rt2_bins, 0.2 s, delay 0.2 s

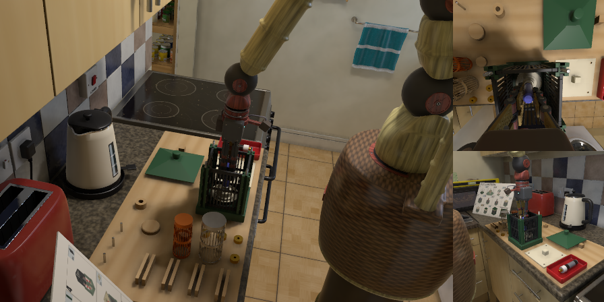R 458 146 1042, 1 0 -100, 26 -96 0, 19. Camera 115 1074 1738, 30 -79 -54, -90 -42 11

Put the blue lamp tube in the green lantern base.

0 130 129 136 128 128 128 235
